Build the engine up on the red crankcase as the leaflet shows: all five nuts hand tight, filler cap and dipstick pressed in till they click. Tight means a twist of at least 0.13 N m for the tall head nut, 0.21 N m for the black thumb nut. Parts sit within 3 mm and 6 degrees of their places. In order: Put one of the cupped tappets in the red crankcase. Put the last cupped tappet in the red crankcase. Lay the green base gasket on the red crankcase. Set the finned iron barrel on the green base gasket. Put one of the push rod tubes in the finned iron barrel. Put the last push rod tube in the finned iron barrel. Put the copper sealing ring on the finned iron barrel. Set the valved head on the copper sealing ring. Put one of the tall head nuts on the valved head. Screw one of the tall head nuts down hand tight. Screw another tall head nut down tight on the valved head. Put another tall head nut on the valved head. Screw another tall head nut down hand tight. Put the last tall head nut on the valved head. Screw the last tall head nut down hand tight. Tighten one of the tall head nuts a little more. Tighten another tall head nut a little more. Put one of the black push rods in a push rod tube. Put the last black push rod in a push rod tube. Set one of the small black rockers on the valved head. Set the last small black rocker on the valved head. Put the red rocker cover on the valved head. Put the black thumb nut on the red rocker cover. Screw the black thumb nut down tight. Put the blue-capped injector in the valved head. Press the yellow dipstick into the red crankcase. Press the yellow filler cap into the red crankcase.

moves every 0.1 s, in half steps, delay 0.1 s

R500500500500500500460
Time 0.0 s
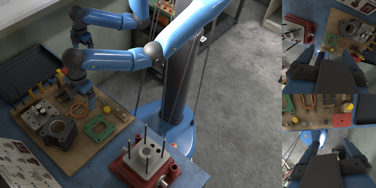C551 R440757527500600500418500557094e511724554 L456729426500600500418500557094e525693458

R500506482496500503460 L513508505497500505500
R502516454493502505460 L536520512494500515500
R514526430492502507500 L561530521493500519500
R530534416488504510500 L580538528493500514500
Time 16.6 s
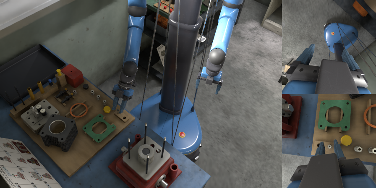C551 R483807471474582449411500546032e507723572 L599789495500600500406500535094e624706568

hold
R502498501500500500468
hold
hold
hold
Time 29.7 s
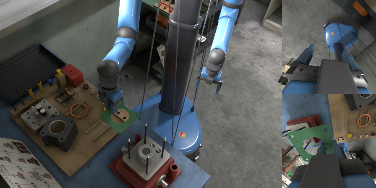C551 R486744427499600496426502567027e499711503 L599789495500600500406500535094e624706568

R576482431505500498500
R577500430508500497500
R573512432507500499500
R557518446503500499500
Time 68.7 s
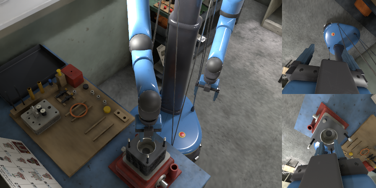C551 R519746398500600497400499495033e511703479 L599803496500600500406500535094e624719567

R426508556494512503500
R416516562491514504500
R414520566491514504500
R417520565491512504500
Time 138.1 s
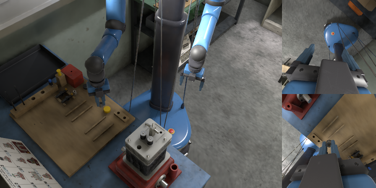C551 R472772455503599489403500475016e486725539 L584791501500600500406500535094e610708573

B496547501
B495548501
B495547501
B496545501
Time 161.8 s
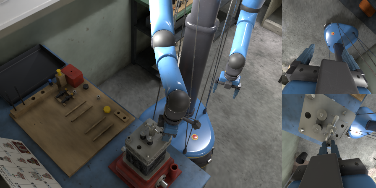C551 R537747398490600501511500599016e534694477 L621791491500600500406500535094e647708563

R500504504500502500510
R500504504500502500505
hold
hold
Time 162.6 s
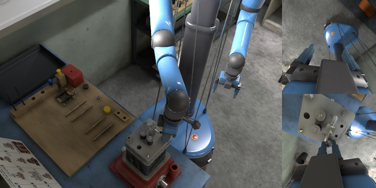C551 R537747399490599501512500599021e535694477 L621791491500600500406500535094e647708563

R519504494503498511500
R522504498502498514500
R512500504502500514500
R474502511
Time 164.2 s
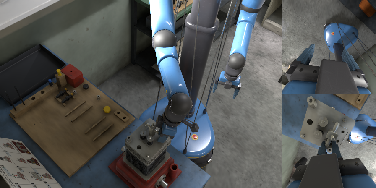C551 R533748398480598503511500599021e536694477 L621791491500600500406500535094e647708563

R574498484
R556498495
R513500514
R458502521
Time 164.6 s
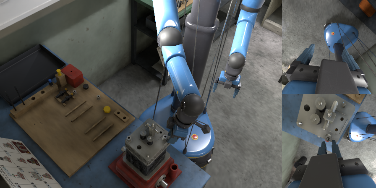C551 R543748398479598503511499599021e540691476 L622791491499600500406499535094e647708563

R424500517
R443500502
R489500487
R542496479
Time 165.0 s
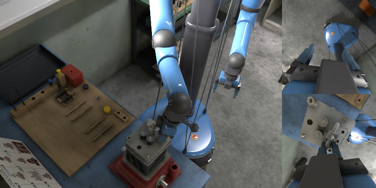C551 R533748398480598503511500599021e535694477 L621791491500600500406500535094e647708563

R575498485
R558496496
R513498514
R456502520
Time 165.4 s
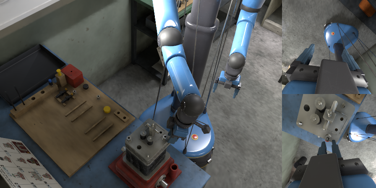C551 R543748398479598503511499599021e540689474 L622791491500600500406500535094e647708563

R425502515
R443500502
R491500486
R544498480
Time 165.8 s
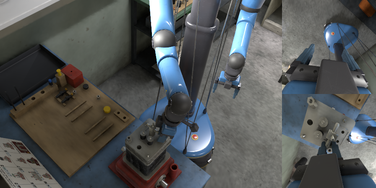C551 R533748398480598503511499599022e536691475 L621791491500600500406500535094e646708563

R574498484
R556496495
R513498514
R459502519
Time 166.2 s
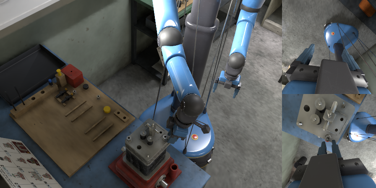C551 R543748398479598503511499599021e540691476 L622791491499600500406500535094e647708563

R425502515
R442500504
R491500486
R542498479
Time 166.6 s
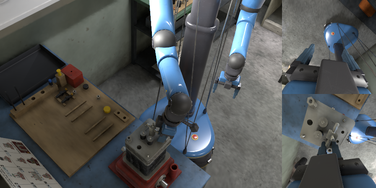C551 R533748398480598503511499599022e536691475 L621791491500600500406500535094e646708563

R574498484
R558496496
R514498512
R459502519
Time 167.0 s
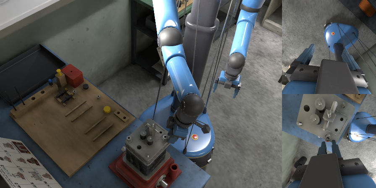C551 R543748398479598503511499599021e540691476 L622791491499600500406500535094e647708563

R425500515
R442500504
R489500487
R542498479
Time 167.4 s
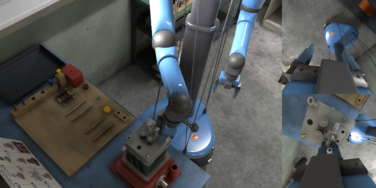C551 R533748398480598503511499599021e535693477 L621791491500600500406500535094e647708563

R574498484
R558496496
R513498514
R458502521
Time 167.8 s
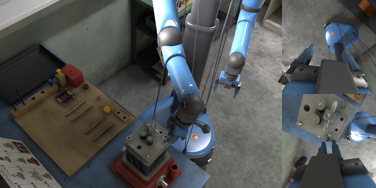C551 R543748398479598503511499599021e540691476 L622791491499600500406499535094e647708563

R425500515
R443500502
R489500487
R542498479
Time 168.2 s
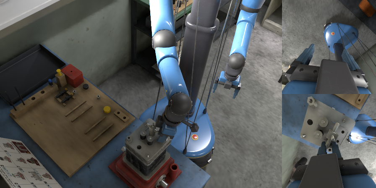C551 R533748398480598503511500599021e535693477 L621791491500600500406500535094e647708563

R575498485
R558498496
R511500513
R456502520
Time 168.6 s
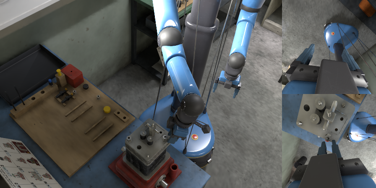C551 R543748398479598503511499599021e540691476 L622791491499600500406499535094e647708563

R425500515
R443500502
R490500488
R543496482
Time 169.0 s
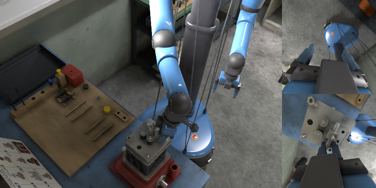C551 R533749398480598503511500599021e535693477 L621791491500600500406500535094e647708563

R574496484
R556496497
R516498513
R466502518
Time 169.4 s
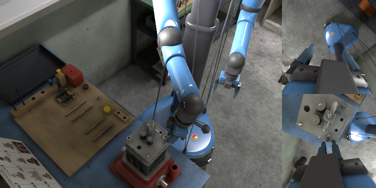C551 R543748398479598503511499599021e540691476 L622791491499600500406500535094e647708563

R436500514499500497500
R451500504498502486500
R476500499498504474500
R502498496496502473500
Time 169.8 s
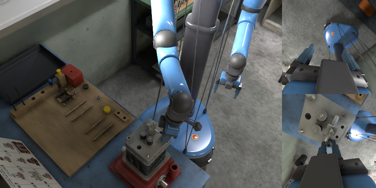C551 R536748399491600501511500599021e534694477 L622791491500600500406500535094e647708563

R508498497497500480500
R511498497499500488500
hold
hold
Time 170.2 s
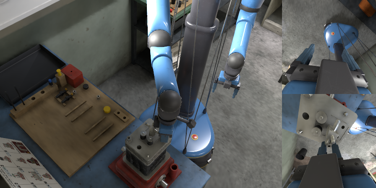C551 R537748398501600500511500599021e531695478 L621791491500600500406500535094e646708563

hold
hold
hold
hold
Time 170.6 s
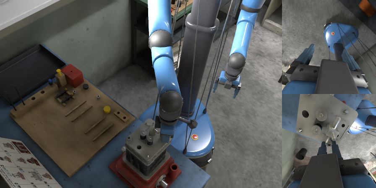C551 R537748398501600500511500599021e532695478 L621791491500600500406500535094e647708563

hold
hold
R503500499
R502500501
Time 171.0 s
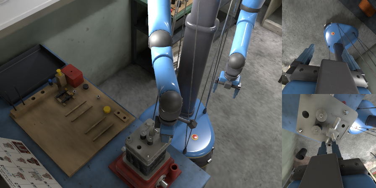C551 R537748398500600500511500599021e532695478 L621791491500600500406500535094e646708563

hold
hold
hold
R500500500500476500500
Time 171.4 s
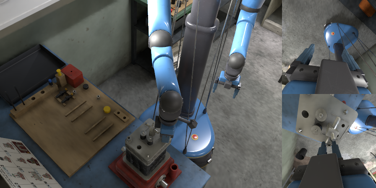C551 R537748398501600500511500599021e532695478 L621791491500600500406500535094e647708563

R500498500500452500500
R500498500500444500500
R500500500500448500500
R500500500500468500500
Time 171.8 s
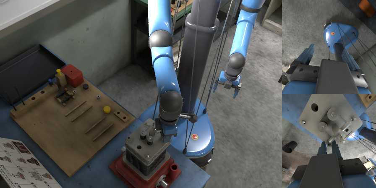C551 R537748398500600501478500598021e532694477 L621791491500600500406500535094e647708563

hold
hold
R500500500500500500486
hold
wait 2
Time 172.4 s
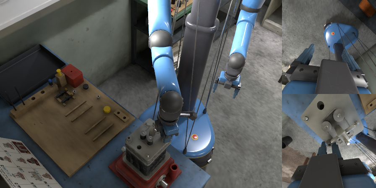C551 R537748398500600501469500595021e532694477 L621791491500600500406500535094e647708563

hold
hold
R501498498500506500500
R501498498500538500500
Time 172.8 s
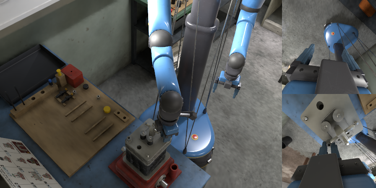C551 R537748398500600501470499595016e532694477 L621791491500600500406500535094e647708563

R501498498499572502500
R501498498499588502500
R501498498499592502500
R501498498500592500500
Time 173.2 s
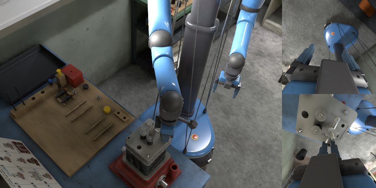C551 R537748398500600501520499598016e532694477 L621791491500600500406500535094e647708563

R500498500500584500500
R500498500500554500500
hold
hold
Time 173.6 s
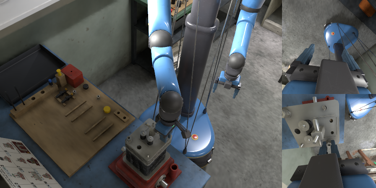C551 R537748398500600501563499578016e532694477 L621791491500600500406500535094e647708563

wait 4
R499496502
hold
hold
R499496502500502500510
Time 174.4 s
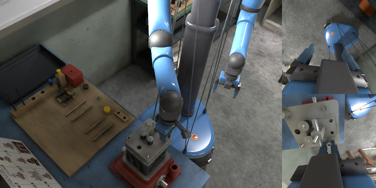C551 R537748398500600501563499577016e532695477 L621791491500600500406500535094e647708563

R499496502500502500505
hold
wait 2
R499500502500502500500
R500502500500480500500
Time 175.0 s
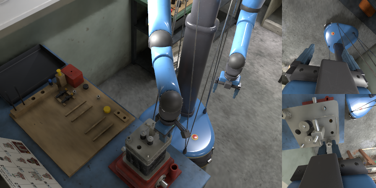C551 R537747398500600501564499577021e532694477 L621791491500600500406500535094e646708563

R502502501500442500500
R502500501500418500500
R500500500500410500500
R500498500500408500500
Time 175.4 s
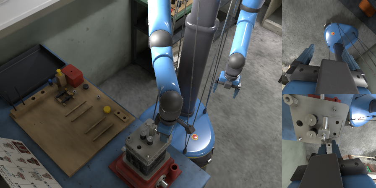C551 R537748398500600501524499597021e532695478 L621791491500600500406500535094e646708563

R500498500498408499500
R500500500501430498500
R499500502501466498500
hold
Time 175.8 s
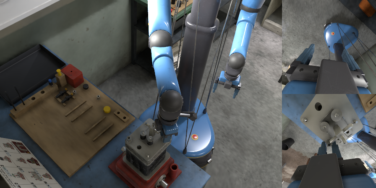C551 R537748398500600501467499594021e532695478 L621791491500600500406500535094e647708563

R500500500
R500500500500502500486
hold
hold
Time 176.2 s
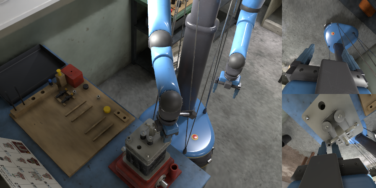C551 R537748398501600500466500594021e532695478 L621791491500600500406500535094e646708563

hold
hold
hold
R500500500499524502500
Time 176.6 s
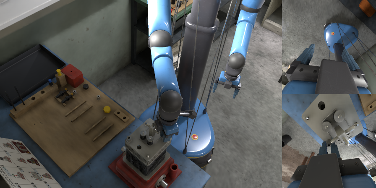C551 R537748398501600500466500594016e532695478 L621791491500600500406500535094e647708563

R500500500501564503500
R500500500500594500500
R500500500500604500500
R500500500500582500500
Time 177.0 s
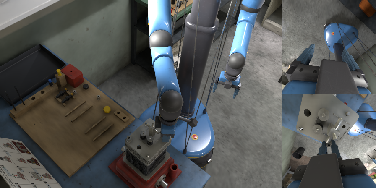C551 R537748398500600500515500599018e532695478 L621791491500600500406500535094e647708563

R500500500500540500500
hold
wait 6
R500502500500500500510
R500502500500500500503
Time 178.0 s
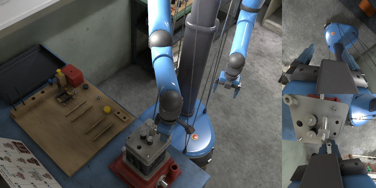C551 R537748398500600500541500591018e532695478 L621791491500600500406500535094e647708563

R501488503496500500500
R502464505489498499500
R509454525487494500500
R517462563486486502500
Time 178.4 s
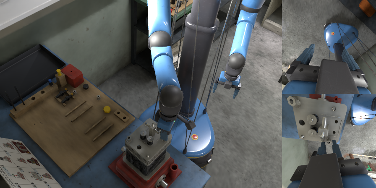C551 R538742400501600494539506592021e532700482 L621791491500600500406500535094e646708563

R518478591487480502500
R513490601487478502500
R493504600489480503509
R469522594493484505500
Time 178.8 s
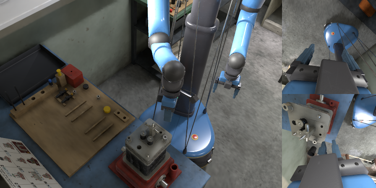C551 R539739421500599483525516596021e532715503 L621791491500600500406500535094e646708563

R450536587499482506500
R442544581507476508500
R438546576511472510500
R436548575512470511500
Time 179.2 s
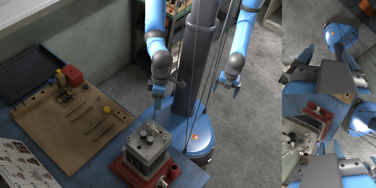C551 R527747439498599485507515599030e527723520 L621791491500600500406500535094e646708563

R435550572513468509500
R435550570513470505500
R431550568514474503500
R429550567512474502500
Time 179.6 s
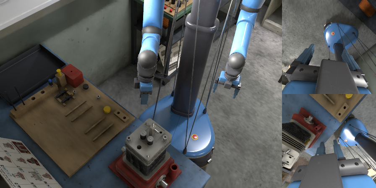C551 R512758454496600494484505599030e525726532 L621791491500600500406500535094e646708563

R429552562510476503500
R430552561504476505500
R428552560500476504500
R428552560498478504500
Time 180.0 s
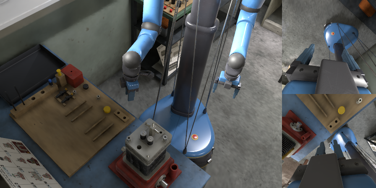C551 R498769465495600497468501595030e525727540 L621791491500600500406500535094e646708563

R428552560501478503500
R428552560501478503500
R429552558500478504500
R428552557498476504500
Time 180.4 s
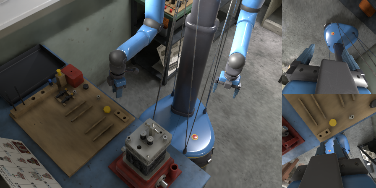C551 R482780479494600496452501588030e527727548 L621791491500600500406500535094e646708563

R427552559498476504500
R428552560500478504500
R429552558500478504500
R431554554500478504500
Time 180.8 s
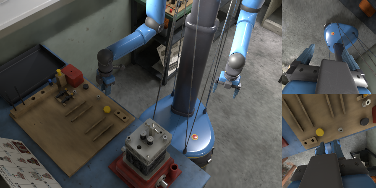C551 R466792491494600494438501578030e529727549 L621791491500600500406500535094e646708563

R446552544501482503500
R467548525501490503500
R484538510
R495524502
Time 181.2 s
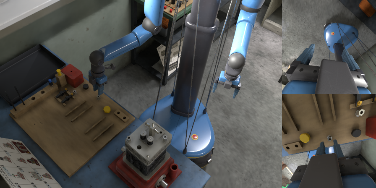C551 R456803499493600493429500571030e526727546 L621791491500600500406500535094e646708563

R498512499
R500506500
R498504499
hold
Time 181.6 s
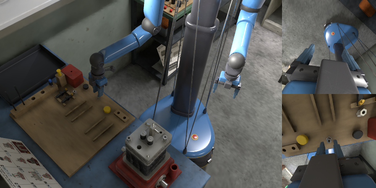C551 R456806499493599493429500571030e525727546 L621791491500600500406500535094e647708563

hold
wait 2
R502500501
hold
hold
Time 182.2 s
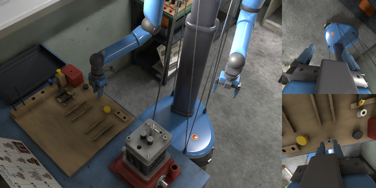C551 R456806499492599493429500571030e525727546 L621791491500600500406500535094e647708563

hold
R500514500500496500500
R500528500500492500500
R500532500500490500500
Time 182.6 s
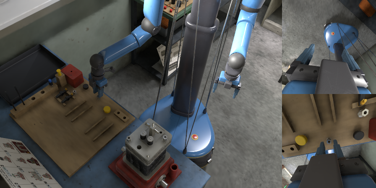C551 R456808499493599493428500569030e524727545 L621791491500600500406500535094e647708563

R500526500500492500500
R500514500
hold
hold
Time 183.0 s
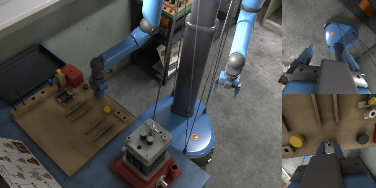C551 R456813499493599493425500566030e523727544 L621791491500600500406500535094e647708563

R502498501500500500482
hold
R500500500
hold
hold
